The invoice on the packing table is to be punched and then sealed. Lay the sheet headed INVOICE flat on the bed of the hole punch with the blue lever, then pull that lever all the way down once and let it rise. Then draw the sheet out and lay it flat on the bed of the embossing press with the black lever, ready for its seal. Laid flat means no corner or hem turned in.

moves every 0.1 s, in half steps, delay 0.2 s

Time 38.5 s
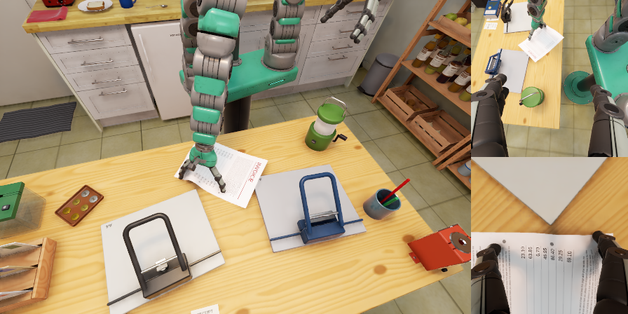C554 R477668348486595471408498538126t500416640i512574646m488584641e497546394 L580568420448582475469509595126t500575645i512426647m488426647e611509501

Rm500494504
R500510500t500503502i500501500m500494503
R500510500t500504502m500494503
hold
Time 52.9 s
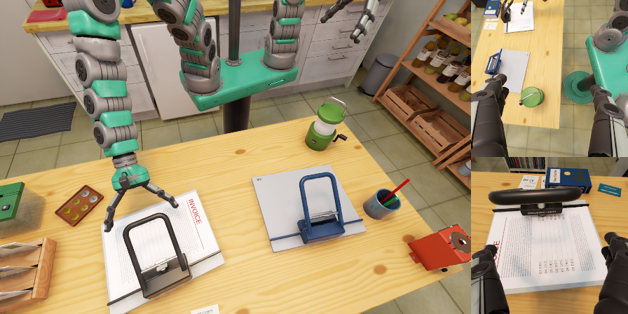C554 R444645310525568431407496463126t500411637i512588638m488588638e425547395 L580568420448582475469509595126t500575645i512426647m488426647e611509501

R507452552504510500500
R509462544504508498500
R507470530504506500500
R502486518
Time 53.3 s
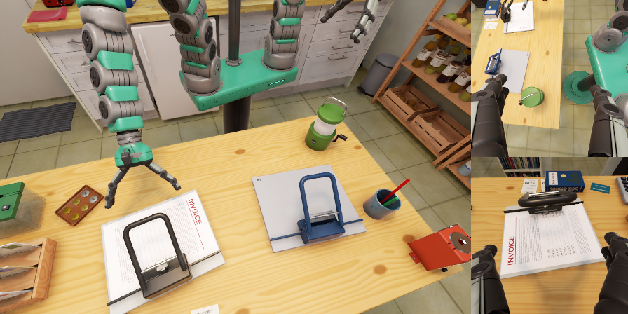C554 R445634321519569431404497471126t500411637i512588638m488588638e428537408 L580568420448582475469509595126t500575645i512426647m488426647e611509501

hold
hold
hold
hold
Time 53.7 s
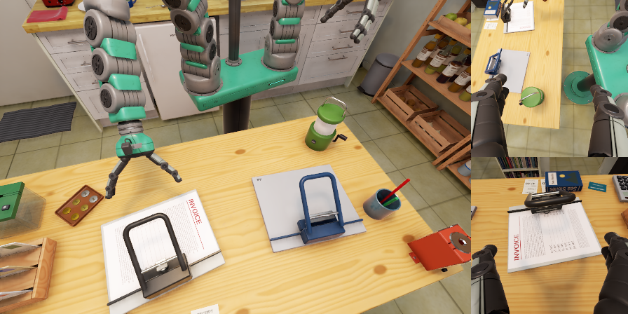C554 R445633322518570431404497472126t500411637i512588638m488588638e430535410 L580568420448582475469509595126t500575645i512426647m488426647e611509501

hold
hold
hold
hold
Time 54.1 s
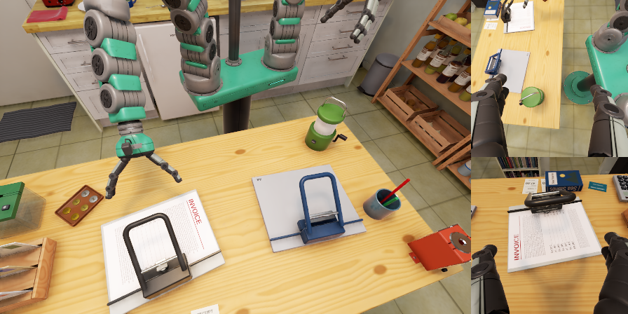C554 R445633322519570431404497472126t500411637i512588638m488588638e430535410 L580568420448582475469509595126t500575645i512426647m488426647e611509501

hold
hold
hold
hold
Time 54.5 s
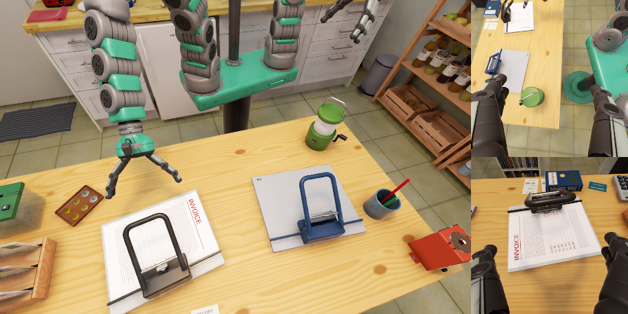C554 R445633322519570431404497472126t500411637i512588638m488588638e430535410 L580568420448582475469509595126t500575645i512426647m488426647e611509501

done
